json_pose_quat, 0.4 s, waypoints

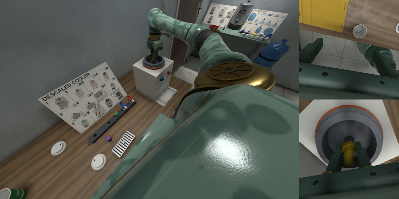R 446 -572 297, 0 0 -100, -93 38 0, 29. L 301 414 347, 1 0 -100, 0 -100 0, 110. Base. Camera 90 -59 670, 36 -47 -80, -79 -61 0
{"right": {"position": [0.446, -0.572, 0.297], "rotation": [0.001, 0.558, -0.830, 0.003], "gripper": 0.029}, "left": {"position": [0.301, 0.414, 0.347], "rotation": [0.001, 1.000, 0.000, 0.004], "gripper": 0.110}, "base": [0.000, 0.000, 0.000]}

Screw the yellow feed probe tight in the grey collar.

{"right": {"position": [0.446, -0.572, 0.298], "rotation": [0.000, 0.562, -0.827, 0.005], "gripper": 0.038}, "left": {"position": [0.301, 0.415, 0.347], "rotation": [0.000, 1.000, 0.000, 0.000]}}
